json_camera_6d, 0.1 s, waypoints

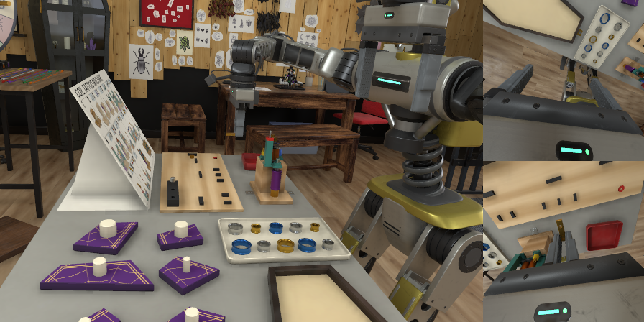R -8 -82 1068, -7 95 30, -16 -31 94, 9. L 212 -94 562, -7 95 30, -35 -31 89, 110. Base. Camera 383, 7 -95 -30
{"right": {"position": [-0.008, -0.082, 1.068], "rotation": [-0.984, -0.020, -0.178, -0.163, -0.313, 0.936], "gripper": 0.009}, "left": {"position": [0.212, -0.094, 0.562], "rotation": [-0.935, 0.040, -0.352, -0.347, -0.306, 0.887], "gripper": 0.110}, "base": [0.000, 0.000, 0.000]}

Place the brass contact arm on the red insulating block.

{"right": {"position": [0.050, -0.094, 0.989], "rotation": [-0.984, -0.015, -0.180, -0.166, -0.305, 0.938], "gripper": 0.000}, "left": {"position": [0.212, -0.094, 0.562], "rotation": [-0.935, 0.040, -0.352, -0.346, -0.307, 0.887], "gripper": 0.110}, "base": [0.001, 0.000, -0.001]}
